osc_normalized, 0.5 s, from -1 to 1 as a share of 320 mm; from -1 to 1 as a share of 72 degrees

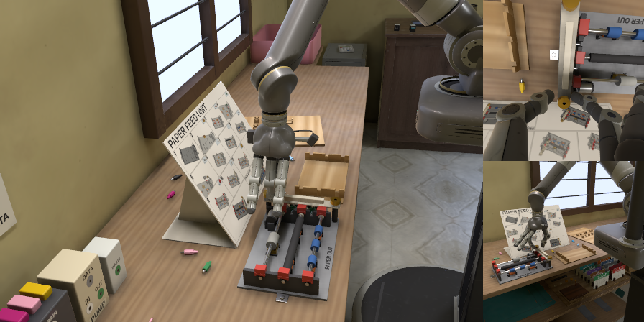R 470 330 83, 0 4 -100, -12 99 3, 31, tips 0 -29 177, 30 125 157, 0 24 178, -30 124 157. Base. Camera 146 1275 686, 35 -81 -46, -93 -37 -6

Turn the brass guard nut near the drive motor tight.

[0.071, 0.081, 0.000, 0.000, 0.000, 0.000, 0.63, 0.000, -0.003, 0.000, 0.000, 0.000, 0.000, 0.000, 0.000, 0.000, 0.000, 0.000, 0.000, 0.000, 0.000, 0.001]
